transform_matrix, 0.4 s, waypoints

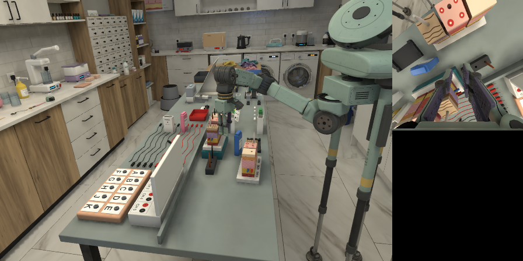R 692 11 167, -1 0 -100, 73 69 0, 22. Base. Camera 850 1077 631, -2 -92 -39, -100 5 -6
matrix: -0.687 0.726 -0.006 0.692 0.726 0.687 0.001 0.011 0.005 -0.004 -1.000 0.167; gripper: 0.022
base: 0.000 0.000 0.000

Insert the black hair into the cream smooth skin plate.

matrix: -0.936 0.351 -0.002 0.743 0.351 0.936 0.000 0.002 0.002 -0.001 -1.000 0.137
